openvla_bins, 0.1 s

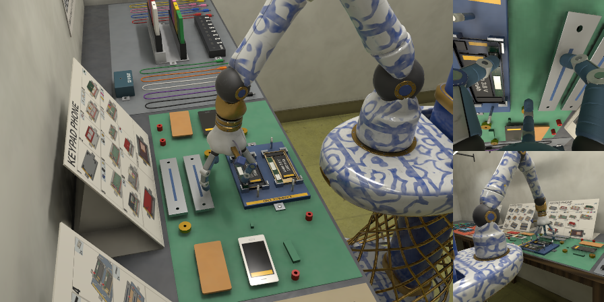R -9 57 1115, -9 77 63, -98 -19 10, 97, tips 0 -54 145, 50 29 146, -50 29 146. Base. Camera 768, -1 -79 -62

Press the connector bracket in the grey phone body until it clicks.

128 126 126 128 128 128 186 128 127 128 128 128 128 128 128 128 128 128 128
